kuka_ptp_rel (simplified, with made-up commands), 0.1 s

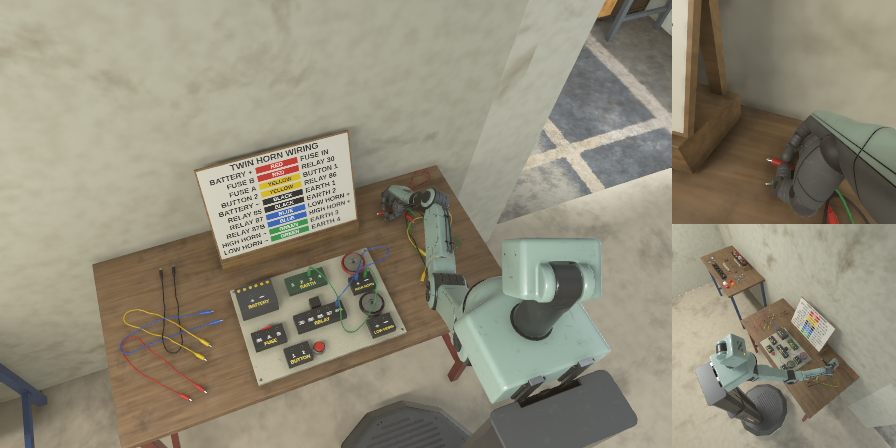R joints 22 33 55 32 -59 -17, 767 -127 3, 4 39 -92, 99 -11 0, 0, tips 24 44 127, 24 68 131, 8 54 76, -14 51 68. Torso joints 676. Base. Camera -202 447 1574, 52 -21 -83, -34 -94 3

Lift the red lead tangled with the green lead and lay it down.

GRIP(3.7)
SET_thumb({thumb_x -0.3, thumb_y -2.8, thumb_z 0.3})
SET_index({index_x -0.5, index_y 3.1, index_z -0.5})
